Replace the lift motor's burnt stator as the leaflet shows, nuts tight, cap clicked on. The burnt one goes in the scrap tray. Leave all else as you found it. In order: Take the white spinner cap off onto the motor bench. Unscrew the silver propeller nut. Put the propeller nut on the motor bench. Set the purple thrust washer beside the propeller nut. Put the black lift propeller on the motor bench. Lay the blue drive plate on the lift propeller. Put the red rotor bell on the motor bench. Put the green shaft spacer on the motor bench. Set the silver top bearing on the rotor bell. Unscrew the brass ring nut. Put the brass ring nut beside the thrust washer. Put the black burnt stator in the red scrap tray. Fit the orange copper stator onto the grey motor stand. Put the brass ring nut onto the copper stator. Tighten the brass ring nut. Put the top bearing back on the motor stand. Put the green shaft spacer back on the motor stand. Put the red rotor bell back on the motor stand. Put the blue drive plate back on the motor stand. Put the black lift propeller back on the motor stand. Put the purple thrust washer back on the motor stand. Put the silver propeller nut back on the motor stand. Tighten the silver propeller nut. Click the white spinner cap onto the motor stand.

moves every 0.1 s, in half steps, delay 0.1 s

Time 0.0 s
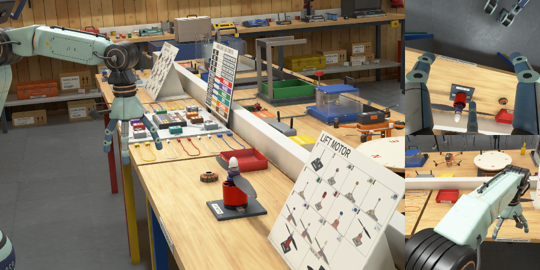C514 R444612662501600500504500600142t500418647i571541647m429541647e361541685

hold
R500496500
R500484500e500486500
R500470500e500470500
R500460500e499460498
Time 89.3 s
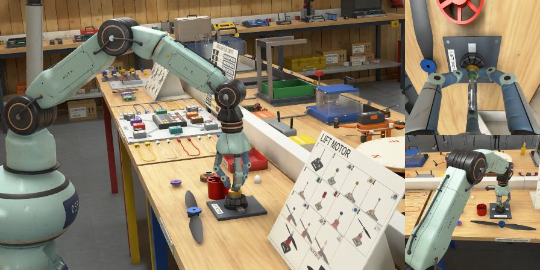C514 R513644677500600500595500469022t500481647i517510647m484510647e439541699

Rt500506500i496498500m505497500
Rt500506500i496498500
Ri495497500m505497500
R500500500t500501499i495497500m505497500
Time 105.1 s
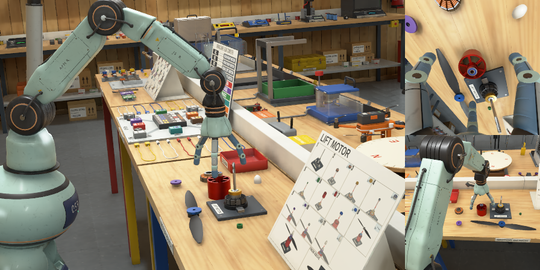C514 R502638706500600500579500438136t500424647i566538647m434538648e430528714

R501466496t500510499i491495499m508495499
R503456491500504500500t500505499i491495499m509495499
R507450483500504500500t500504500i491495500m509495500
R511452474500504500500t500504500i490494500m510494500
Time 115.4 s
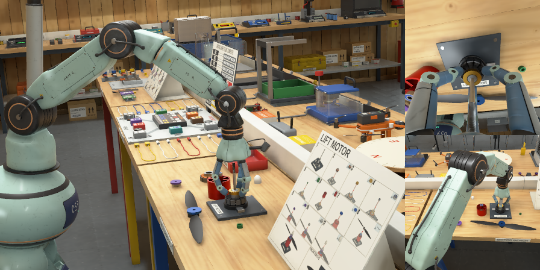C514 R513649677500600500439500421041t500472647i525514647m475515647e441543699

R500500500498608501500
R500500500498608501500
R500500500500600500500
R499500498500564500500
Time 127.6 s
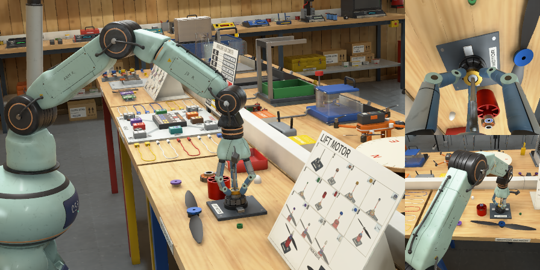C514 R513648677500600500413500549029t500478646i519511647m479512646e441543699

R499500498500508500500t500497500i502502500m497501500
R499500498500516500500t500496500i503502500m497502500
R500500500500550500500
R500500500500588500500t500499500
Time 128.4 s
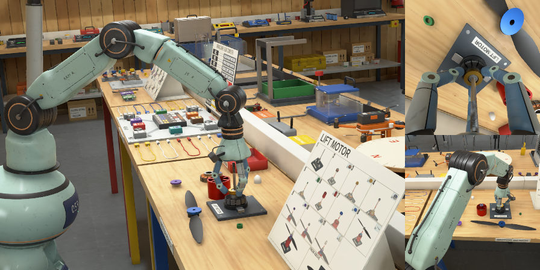C514 R513648677500600500486500599039t500473646i524514647m476514647e440543699

R500500500499608498500
R500500500500610500500
R500500500500610500500
R498500501500606500500
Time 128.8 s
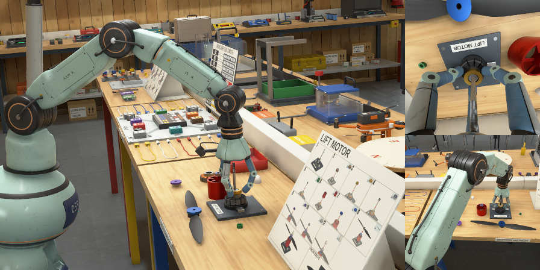C514 R512648677500600500555500583040t500472647i524514647m476514647e440543699

R499500503500608500500
R501500502500610500500
R500500500500608500500
R500500500500608500500t500499500
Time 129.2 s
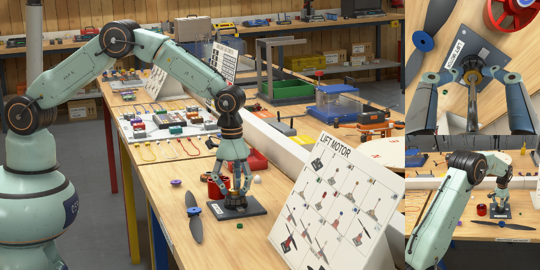C514 R512648677500600500600500506040t500472647i524514647m476514647e440543699

R500500500500608500500
R502500499498608501500
R502500499498608501500
R501500502499608498500
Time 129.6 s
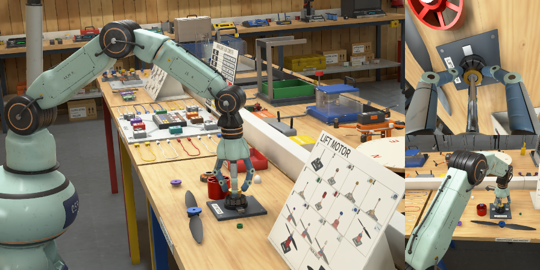C514 R512648677500600500579500438040t500471647i524514647m476514647e441543699

R500500500499610498500
R500500500500608500500
R502500499500610500500
R502500499497608499500
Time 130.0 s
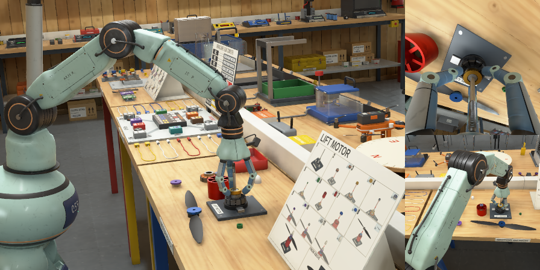C514 R513648677500600500498500400041t500471647i524514647m476514647e441543699

R500500500497610499500
R500500500500608500500
R499500498500610500500
R499500498500610500500
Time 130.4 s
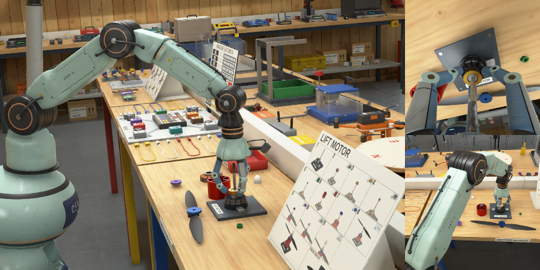C514 R513648677500600500424500435041t500471647i524514647m476514647e441543699

R500500500497608499500
R500500500498600501500
R500500500500562500500
hold
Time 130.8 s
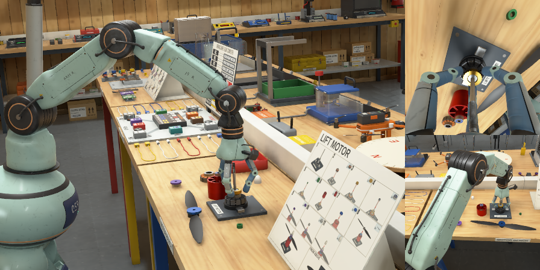C514 R513648677500600500400500504041t500471647i524514647m476514647e441543699

hold
R500500500500500500500
hold
Rt500506500i495497500m504497500
R500500500500498500500
R500500500500496500500t500506500m505498500
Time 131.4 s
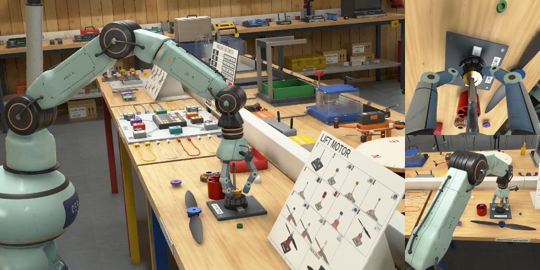C514 R513648677500600500400500508037t500474647i523513647m477513647e441543699

R501500502500494500500t500506500i495497500m501500500
R502500499500494500500t500502499i498499499m502499499
R500500500500494500500t500506497i492495496m508496496
R500500500500488500500t500509496i487492494m514492494
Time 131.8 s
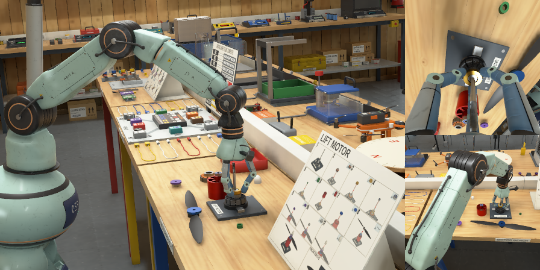C514 R513648677500600500400500504031t500478647i520512647m478512647e441543699

R500498500500454500500t500510496i487493494
R501498502500418500500
R501498502500404500500
R501498502500400500500t500510496i487492494m515493494
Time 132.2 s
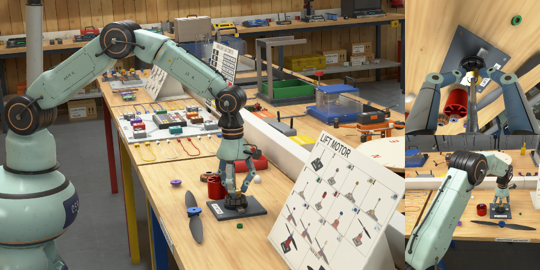C514 R513649677500600500404500470029t500479646i519511647m479511647e441543699

R498498501503398501500t500511495i486491492m517492492
R498498501503398501500t500513494i484490491m519491491
R498498501500398500500i483491491m518491491
R498498501500400500500i484492492
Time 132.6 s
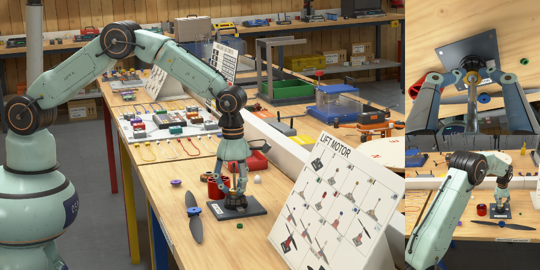C514 R513649677500600500452500412028t500479646i519510646m479511646e441543699

R498498501500398500500
R497498499502400499500
R497498499502398499500
R499498498501398502500
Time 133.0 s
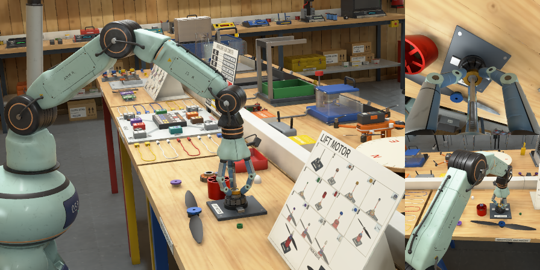C514 R513648678500600500535500406028t500479646i519511646m480511646e440543699

R499498498501398502500
R499498498500400500500
R499498498500398500500
R499498498500398500500
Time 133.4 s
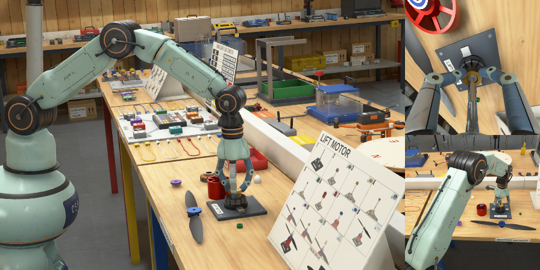C514 R513648678500600500590500457028t500479646i519511646m480511646e440543699

R499498496502398499500
R501498496500400500500i483493492
R501498497500400500500
R501498497501398502500
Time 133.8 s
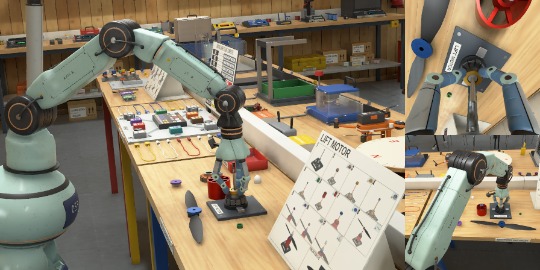C514 R512648677500600500595500532028t500479646i519511646m480511646e440543699

R501498497501398502500
R501498497500400500500
R501498497500398500500
R502500499500398500500t500512495m516490492
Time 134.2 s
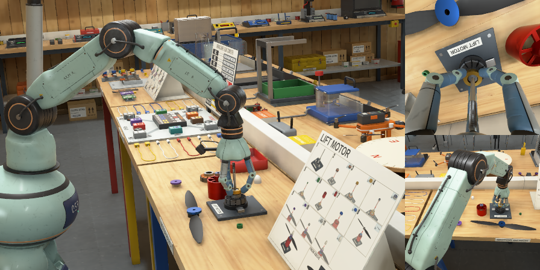C514 R512648677500600500553500585028t500479646i519511646m480512646e440543699

R502500499502400499500
R502500499502408499500
R502498499500442500500
R502496499
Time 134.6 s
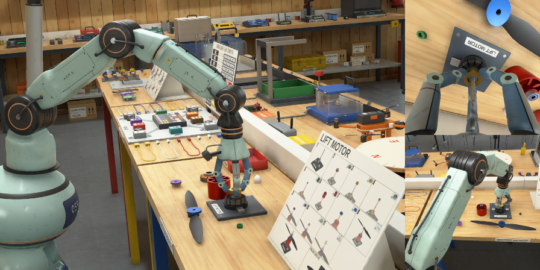C514 R512648677500600500477500597028t500479646i519511646m480512646e440543699

R502496499500496500500t500510496i485494493m514491493
R500498500500500500500t500508497i487496495m512493495
Rt500509497i486495494m514492494
Rt500508497i488495495m513493494
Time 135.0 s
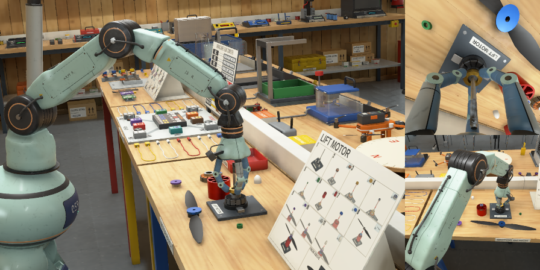C514 R512648677500600500473500596029t500479646i519512646m479511647e440543699

R503496501
R501476502m514493494
R500454500t500509496i487494494
R500438500t500508497i488495495
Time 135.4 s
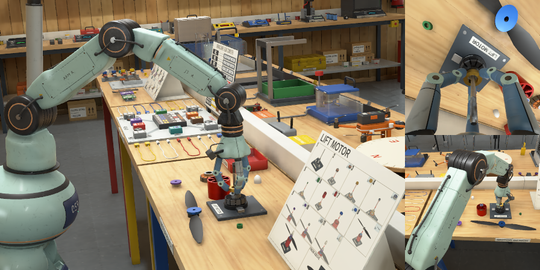C514 R513646677500600500473500596029t500479646i519512646m479512647e440542699

R500432500
R500430500
R500432500
R502432499
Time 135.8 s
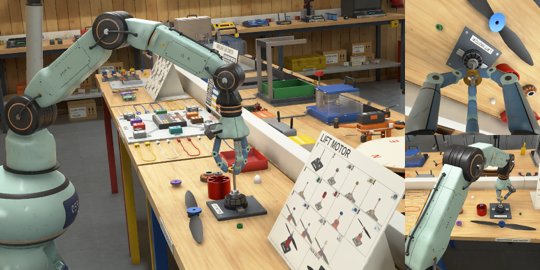C514 R513631677500600500473500596029t500479646i519512646m479512647e436536701

R497442503
R482462522500504500500
R466486544500508500500
R458496553501508502500
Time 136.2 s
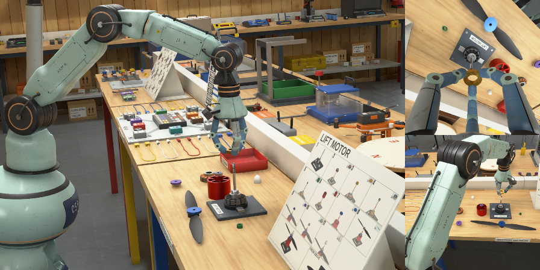C514 R510619680500600500475500597029t500479646i519512646m479512647e429528704

R457498557501508502500t500509496i487495494m515492493
R449500564500510500500
R440504577500512500500t500510495i485494493m516492492
R436506583500514500500t500511495i484493492m518491491
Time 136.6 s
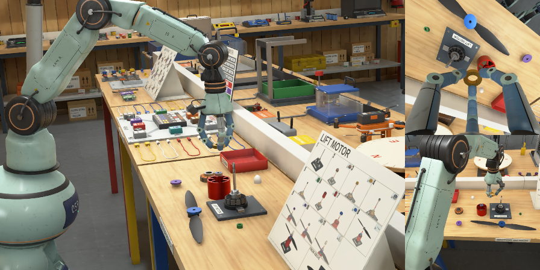C514 R500619694500600500482501598028t500479646i518512646m479512647e420519711

R435510581501514502500t500512495i483492492m519490491
R436516578501512502500
R437522580501512502500m518491491
R440528577501512502500
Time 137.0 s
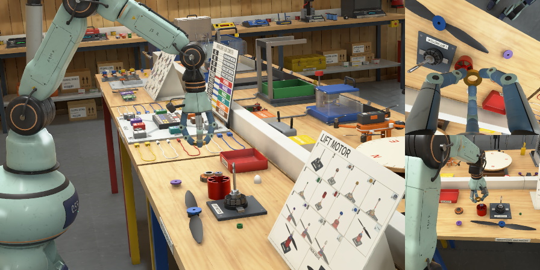C514 R485622712500600499492501600028t500479646i518512646m479512647e411513718

R441536575502512499500
R444550570502514499500
R450562562501514502500
R461576550501514502500
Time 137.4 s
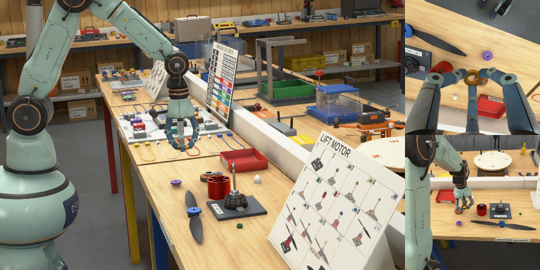C514 R473632728500600499502501600028t500480646i518512646m479512647e409512723

R472588538502516499500
R483586520502510499500
R495574506
R500558500
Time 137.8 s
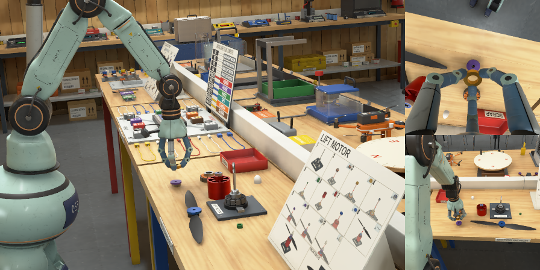C514 R468650735500600499511501599028t500480646i518512646m479512647e419518726

R500538500
R499518498
Rt499507497i489495495m514494494
R500500500t499507497
